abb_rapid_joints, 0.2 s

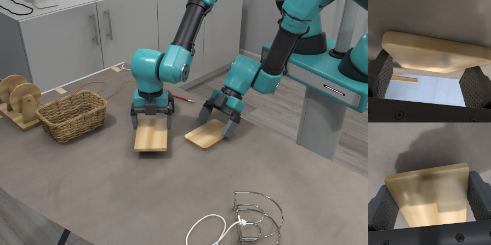R joints -16 70 64 -24 55 -25, 776 -46 43, -1 0 -100, -83 55 1, 89. L joints -9 56 124 -141 48 153, 619 53 25, 64 11 -76, -17 99 0, 89. Camera 1272 836 709, -48 -69 -55, -82 57 0
T_ROB_R: MoveAbsJ [-15.6,69.7,64.1,-23.8,54.8,-25.3], vmax, fine, tool0;
T_ROB_R: g_MoveTo 89.2;
T_ROB_L: MoveAbsJ [-9.5,56.5,124.1,-141.4,48.1,153.2], vmax, fine, tool0;
T_ROB_L: g_MoveTo 89.0;

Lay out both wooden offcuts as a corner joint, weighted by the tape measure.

T_ROB_R: MoveAbsJ [-16.3,70.6,62.6,-23.3,55.1,-34.5], vmax, fine, tool0;
T_ROB_R: g_MoveTo 76.0;
T_ROB_L: g_MoveTo 76.0;
